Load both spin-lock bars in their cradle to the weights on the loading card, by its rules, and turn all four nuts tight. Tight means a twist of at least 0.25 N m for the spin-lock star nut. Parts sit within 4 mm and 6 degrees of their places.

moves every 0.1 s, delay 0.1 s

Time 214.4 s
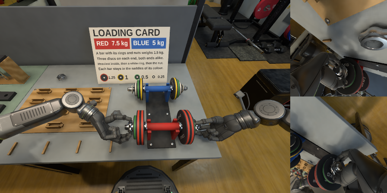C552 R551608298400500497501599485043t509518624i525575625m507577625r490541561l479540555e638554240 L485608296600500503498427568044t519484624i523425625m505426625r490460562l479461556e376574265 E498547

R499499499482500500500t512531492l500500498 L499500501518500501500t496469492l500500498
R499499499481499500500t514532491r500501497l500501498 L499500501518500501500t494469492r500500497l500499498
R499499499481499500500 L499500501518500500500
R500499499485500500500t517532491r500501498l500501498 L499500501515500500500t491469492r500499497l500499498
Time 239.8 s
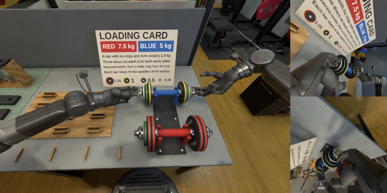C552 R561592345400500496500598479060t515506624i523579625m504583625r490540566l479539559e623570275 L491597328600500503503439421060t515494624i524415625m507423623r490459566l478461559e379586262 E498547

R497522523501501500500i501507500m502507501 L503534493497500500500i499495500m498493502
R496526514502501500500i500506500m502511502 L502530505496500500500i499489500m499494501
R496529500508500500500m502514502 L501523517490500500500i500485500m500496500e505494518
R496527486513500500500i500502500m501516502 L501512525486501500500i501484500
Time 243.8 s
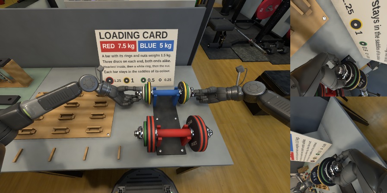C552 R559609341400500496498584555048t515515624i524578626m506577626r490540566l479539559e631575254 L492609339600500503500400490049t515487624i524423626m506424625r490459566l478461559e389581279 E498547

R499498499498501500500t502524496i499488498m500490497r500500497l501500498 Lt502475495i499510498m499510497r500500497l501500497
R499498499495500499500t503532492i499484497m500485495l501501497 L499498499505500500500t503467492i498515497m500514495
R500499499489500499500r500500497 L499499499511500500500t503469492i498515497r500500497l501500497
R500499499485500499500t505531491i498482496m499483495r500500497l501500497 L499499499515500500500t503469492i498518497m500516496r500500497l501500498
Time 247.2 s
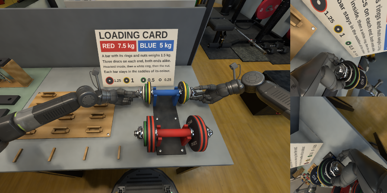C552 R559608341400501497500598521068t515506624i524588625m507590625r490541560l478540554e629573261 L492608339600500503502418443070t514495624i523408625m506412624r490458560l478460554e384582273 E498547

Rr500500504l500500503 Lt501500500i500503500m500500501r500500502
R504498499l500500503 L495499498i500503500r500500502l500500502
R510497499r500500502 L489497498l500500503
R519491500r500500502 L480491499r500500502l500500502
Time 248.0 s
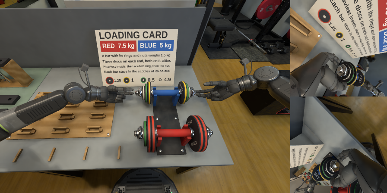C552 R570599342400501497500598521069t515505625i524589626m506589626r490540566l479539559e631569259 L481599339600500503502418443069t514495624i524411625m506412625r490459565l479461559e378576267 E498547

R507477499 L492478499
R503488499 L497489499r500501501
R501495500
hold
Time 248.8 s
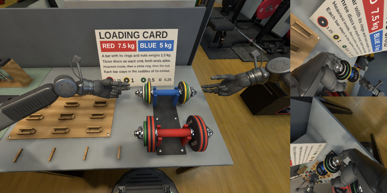C552 R572593342400501497500598521069t515505625i524589626m506589626r490540566l479539560e631567259 L480593339600500503502418443069t514495624i524411625m506412625r490460566l479461560e377574267 E498547

hold
hold
hold
hold
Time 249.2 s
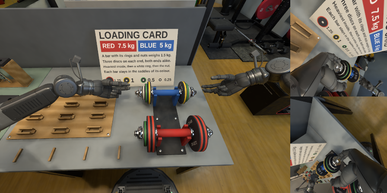C552 R572593342400501497500598521069t515505625i524589626m506589626r490540566l479539560e631567259 L480594339600500503502418443069t514495624i524411625m506412625r490460566l479461560e377574267 E498547

done
